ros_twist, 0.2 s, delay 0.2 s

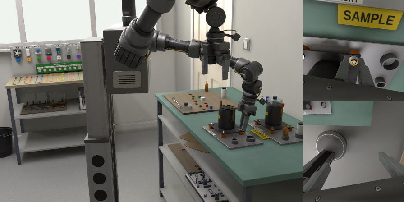R 389 -300 392, 0 0 -100, 50 -87 0, 110. L 586 51 50, -17 -3 -98, 17 -98 0, 20. Base. Camera 199 -1598 666, -4 96 -28, 100 3 -3

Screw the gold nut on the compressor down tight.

right_twist: {linear: {x: 0.000, y: 0.000, z: 0.000}, angular: {x: 0.00, y: 0.00, z: 0.00}}
right_gripper: {position: 0.110}
left_twist: {linear: {x: -0.001, y: -0.014, z: 0.000}, angular: {x: -0.01, y: 0.01, z: -2.04}}
left_gripper: {position: 0.010}
cmd_vel: {linear: {x: 0.000, y: 0.000}, angular: {z: 0.00}}
